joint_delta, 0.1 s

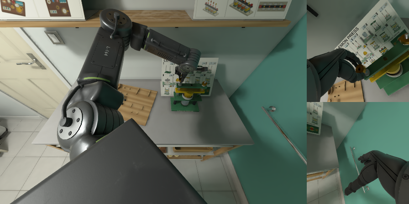R joints 132 57 -118 115 -98 67 -122, 520 -229 406, 0 0 -100, 100 0 0, 81, tips 13 -10 103, 18 89 104, 3 90 105, -11 90 102, -24 88 86. L joints 116 50 -129 106 64 -75 106, 556 306 261, 0 0 -100, -70 -72 1, 23, tips 13 -22 104, 20 -58 105, 6 -58 105, -9 -35 47, -18 -35 43. Torso joints 820. Base. Head 48 52. Camera 104 56 663, 41 46 -79, 74 -67 0

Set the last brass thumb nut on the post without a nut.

L493499499500493504506485t501487497i499506499m499506498r500500500l500500500 B500500500
